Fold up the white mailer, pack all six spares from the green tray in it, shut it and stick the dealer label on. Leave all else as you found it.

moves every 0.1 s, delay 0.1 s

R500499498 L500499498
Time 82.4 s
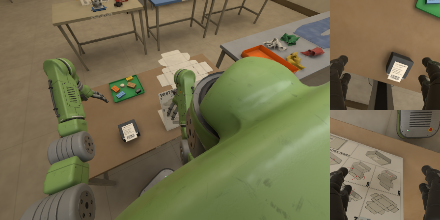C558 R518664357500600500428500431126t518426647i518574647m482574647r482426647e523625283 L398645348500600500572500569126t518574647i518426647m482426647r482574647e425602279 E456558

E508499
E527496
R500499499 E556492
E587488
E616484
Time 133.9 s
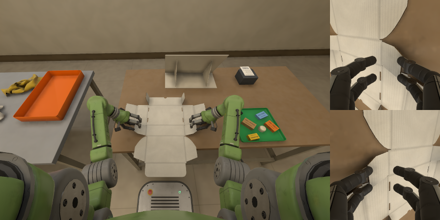C555 R540669345445583500417445499035t519472648i518523647m482523647r482468648e553620271 L454669344555583501417555499036t518528647i518477647m482477647r482532648e441623270 E500555

R476492499495500503500t500508499r500517497 L524493500495500497500t500491498r500483497
R474498500494499503500 L526498500494500497500r500488498
R473502500494499503500t500496501r500505500 L527502500494501497500t500504502r500496501
R470508500493500502500t500491503r500498502 L530508501493501498500t500508503r500502502
R467515500492500501500t500487504r500493504 L532514501493500499500t500510504r500508504
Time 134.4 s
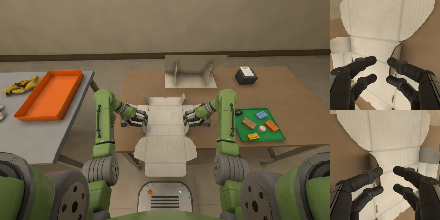C555 R531663345444583496417444502017t519489643i518523647m482523647r482489643e550617273 L463663345556582497417556496019t518511643i518477647m482477647r482511643e443620273 E500555

R469520500493500501500t500491503r500486506 L530517501493500499500t500505501r500516507
R472519501496500501500r500488504 L527518501495500499500r500512504
R478523498501500500500t500499500r500490503 L522523498500500500500r500510502
R486521496505500500500r500491502 L515522497505500500500t500501500r500509501
R495494497503500500500r500493501 L505496497
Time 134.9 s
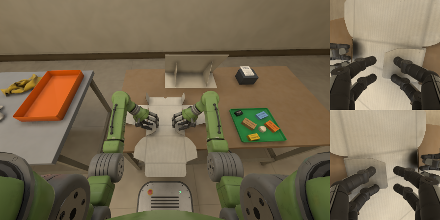C555 R514673345443581488418444508030t519477647i518523647m482523647r482480647e547620274 L480673344557581488418556491030t518522646i518477647m482477647r482520647e446622274 E500555

R503465499498500500500 L496466499499499500500r500505500
R509456502495500498500r500497500 L488453502496499500500
R512464503494499495500r500501499 L480457504r500498499
R510477504494497489500r500503499 L468469506500501500500r500496499
R508489502494496485500r500504499 L457481508502501500500
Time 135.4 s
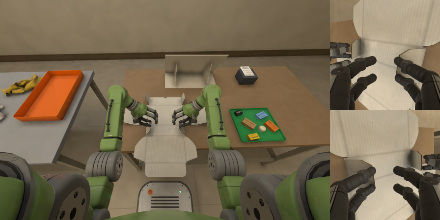C555 R515663345445582486416446509030t519477647i518523647m482523647r482473648e547613278 L478662345557581489418556490030t518523647i518477647m482477647r482527647e445616276 E500555

R507495502495496483500 L451488509504500499500
R507497502495496482500 L450490509504500500500
R508499502495496481500 L450491509504500501500
R510500503495496482500 L451491509505500501500
R511501503495496482500 L451492509505500501500
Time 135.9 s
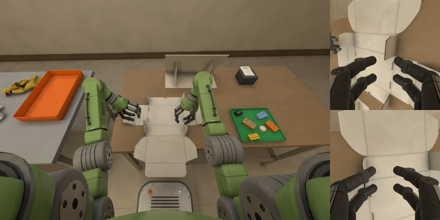C555 R521658347475593473403476506030t519477647i518523647m482523647r482477647e543604286 L452652351558581493418558494030t518523647i518477647m482477647r482523646e437610281 E500555

R510501503495496482500e493495510 L452492509504500501500e479484514
R510501503495496482500e488493518 L452491509504500501500e488489509
R509501503495497483500e493495512 L455491508504500500500e478489514
R506500501497498490500 L472494504503500500500e485492510
L491497501
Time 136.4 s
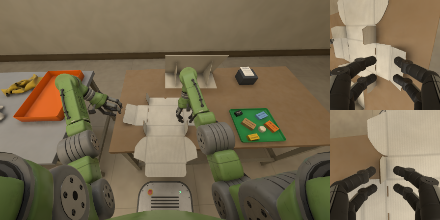C555 R527660348508593464400509501030t519477647i518523647m482523647r482477647e537600295 L426649356558581500419558499030t518523647i518477647m482477647r482523646e426604288 E500555

hold
L503499498500500501500
hold
R500500499
L501500500
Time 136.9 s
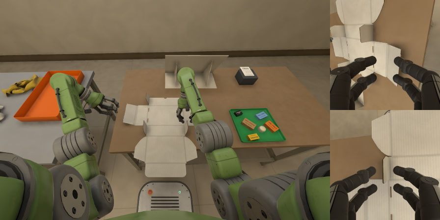C555 R528660348511592463401512499030t519477647i518523647m482523647r482477647e536600296 L423649356557582501418558499030t518523647i518477647m482477647r482523646e424603288 E500555

hold
L501499500
hold
hold
hold
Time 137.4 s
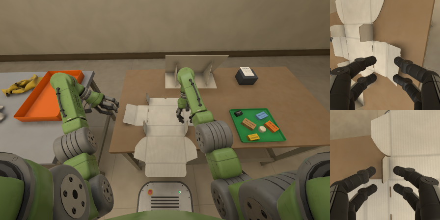C555 R528660348511592463401512499030t519477647i518523647m482523647r482477647e536600296 L423649357557582501418557499030t518523647i518477647m482477647r482523646e424603289 E500555

R502508495
R503516492
R503520491
R503519491
R503520490
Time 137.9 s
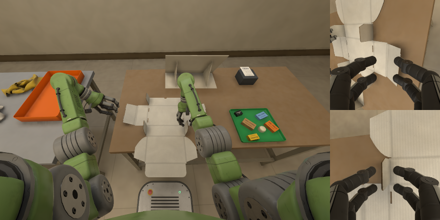C555 R529667346511592463401512499030t519477647i518523647m482523647r482477647e537605293 L423649357558582501418558499030t518523647i518477647m482477647r482523646e425603289 E500555

R504518491
R503511494
hold
hold
Rt500503500i500497500m500497500r500503500
Rt500505500i500495500m500495500r500505500
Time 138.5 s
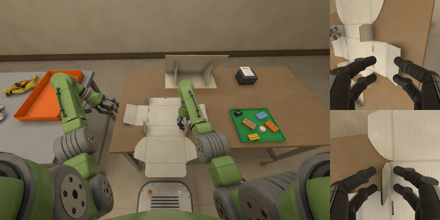C555 R530673343511592463401512499030t519477647i518523647m482523647r482477647e538611290 L423649357557582501418558499030t518523647i518477647m482477647r482523646e425603289 E500555

Rm500495500r500505500
Rt500505500i500495500m500495500r500505500
Rt500505500i500495500m500495500r500505500
Rt500505500i500495500m500495500r500505500
Rt500505500i500495500m500495500r500505500
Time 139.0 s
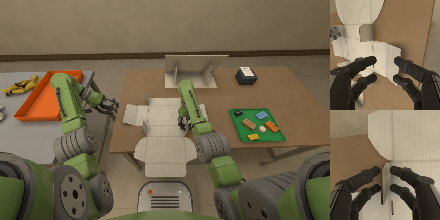C555 R530673343511592463401512499015t519485647i518516647m482516647r482484647e538611290 L423649357557582501418557499030t518523647i518477647m482477647r482523646e425603289 E500555

Rt500505500i500495500m500495500r500505500
Rt500505500i500495500m500495500r500505500
Rt500505500i500495500m500495500r500505500
Rt500503500i500495500m500497500r500505500
Rt500499500i500495500m500500499r500505500
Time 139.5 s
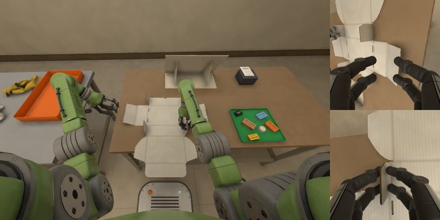C555 R530673343511592463401512499002t519491647i518509647m482511647r482491647e538611290 L423649357558582501418558499030t518523647i518477647m482477647r482523646e425603289 E500555

Rt500507497i500492496m500489495r500508496
Rt500519490i500476486m500472485r500524486
Rt500530481i500463472m500460472r500536472
Rt500531478i500460468m500458468r500539468
R500499499t500530480m500460470
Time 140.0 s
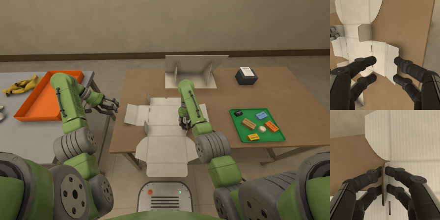C555 R530673343511592463401512499000t519493646i518506646m482507645r482495645e538611290 L423649357557582501418558499030t518523647i518477647m482477647r482523646e425603289 E500555

R499498499r500539470
R499497499
R500497499
hold
hold
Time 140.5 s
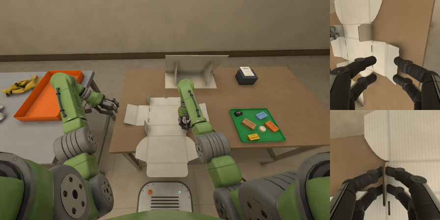C555 R529672343511592463401512499000t519494645i518506645m482507645r482495645e538611290 L423649357557582501418558499030t518523647i518477647m482477647r482523646e425603289 E500555

hold
hold
hold
R501499500
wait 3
B498503501
B490512503
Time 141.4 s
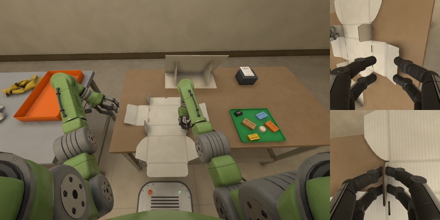C555 R529672343511592463401512499000t519494645i518506645m482507645r482495645e538611291 L423649357557582501418557499030t518523647i518477647m482477647r482523646e425603289 E500555

L500499498 B480524505
R497497496501500499500 B472534507
B467540509
B465542510
B466540510
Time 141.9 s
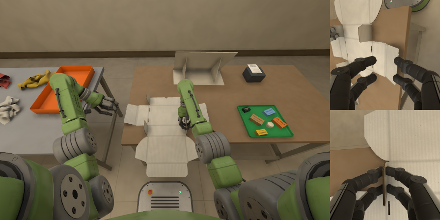C555 R529672343512592463401512500000t519494645i518506645m482507645r482495645e540611292 L423649356558582501418558499030t518523647i518477647m482477647r482523646e427603290 E500555

B473532508
B482522505
B492510502
hold
hold
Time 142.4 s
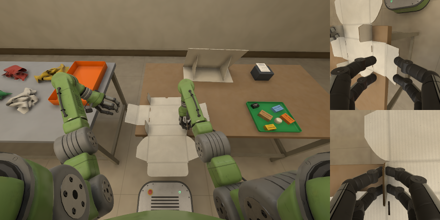C555 R531672345512592464401513500000t519494645i518506645m482507645r482495645e540611293 L425649358558582501418558500030t518523647i518477647m482477647r482523646e427603291 E500555

hold
hold
hold
hold
Ri500460468m500461472r500538470
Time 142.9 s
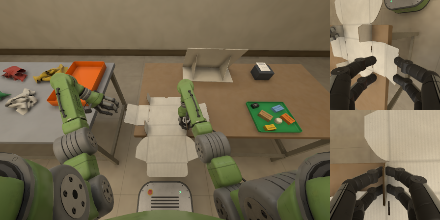C555 R529672343512592463401512500000t519494645i518506645m482507645r482495645e538611290 L423649357558582501418558499030t518523647i518477647m482477647r482523646e425603289 E500555

hold
hold
R494500493500508500500
R486499485500516500500
R481499483500519500500
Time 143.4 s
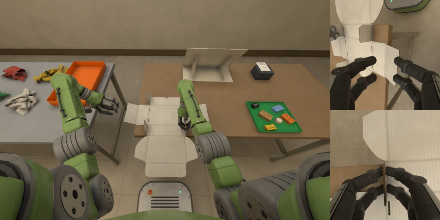C555 R527672341509592463401512507000t519494645i518506645m482507645r482495645e537610289 L423649357557582501418557499030t518523647i518477647m482477647r482523646e424603288 E500555

R480499484499519501500
R478500485499520501500
R477500486500520500500
R476500488500519500500
R475499490500519501500
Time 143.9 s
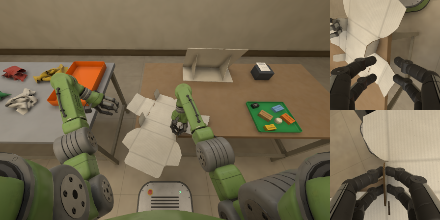C555 R515672334495592462410513542000t519494645i518506645m482507645r482495645e537608283 L423649357558582501418558499030t518523647i518477647m482477647r482523646e425603289 E500555

R474499492500519501500
R474499493500519500500
R473500495500519501500e497503495
R473500497500519501500i500459467r500538471e497504496
R473499499500519501500e496503497
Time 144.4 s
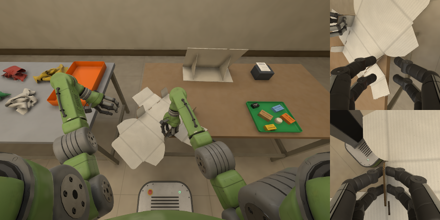C555 R500672331482592466431512571000t519494645i518506645m482507645r482495645e536607279 L423648357558582501418558499030t518523647i518477647m482477647r482523646e425603289 E500555

R473498501500519501500e496503498 Le500499501
R473499503500519501500
R474499506500519500500
R475499508500519500500
R475499509501520501500
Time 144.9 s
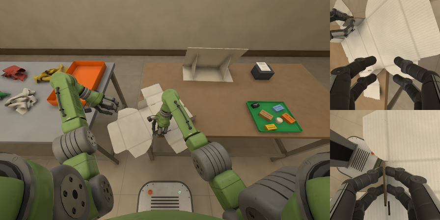C555 R484672333471592474460513591000t519494645i518506645m482507645r482495645e533608278 L423648357557582501418558499030t518523647i518477647m482477647r482523646e425602289 E500555

R475499510501520501500
R477499512500519501500
R478499515501519501500
R479500516501519500500
R481499517501519500500
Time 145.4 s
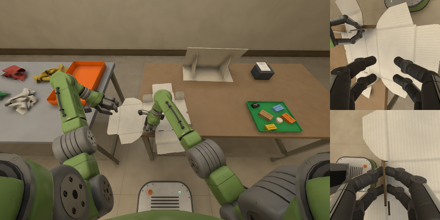C555 R470672341464592486495513599000t519494645i518506645m482507645r482495645e530608280 L423648357557582501418557499030t518523647i518477647m482477647r482523646e425602289 E500555

R482498519501520501500
R483498521501520501500
R484499522501519500500
R486499523501519500500
R488498524501519500500
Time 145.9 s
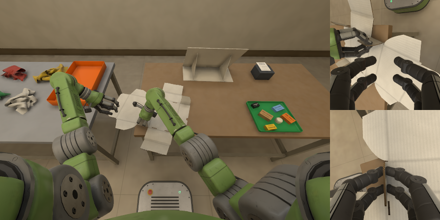C555 R460672352461592500530513594000t519494645i518506645m482507645r482495645e524607285 L423648357557582501418557499030t518523647i518477647m482477647r482523646e425602289 E500555

R491499524501519500500
R492499525501519500500
R494498526501520500500
R495498525501518500500
R498499515501511500500
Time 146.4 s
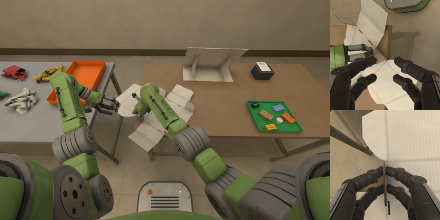C555 R455672367464592514562513578000t519494645i518506645m482507645r482495645e519605292 L424648357557582501418557499030t518523647i518477647m482477647r482523646e425602289 E500555

hold
hold
hold
R501499510501508500500
R501499522500516500500i500459466r500537472
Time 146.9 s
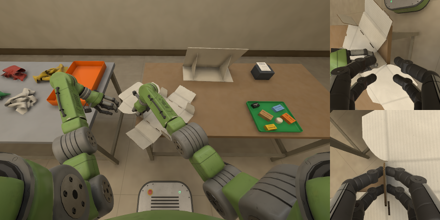C555 R454672370465592517567512573000t519494645i518506645m482507645r482495645e517604294 L424648357557582501418557499030t518523647i518477647m482477647r482523646e425602289 E500555

R501498526500519500500
R503498526501520500500
R505498526501520501500
R507498525501520501500
R509498524501520500500
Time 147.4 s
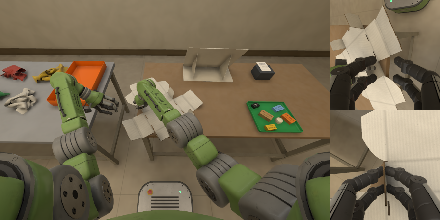C555 R456672384473592528588513545000t519494645i518506645m482507645r482495645e513600301 L424648357557582501418557499030t518523647i518477647m482477647r482523646e425602288 E500555

R511499524500519500500
R512499523500519500500
R514499523501520500500
R516500521501520500500
R516500519500518500500
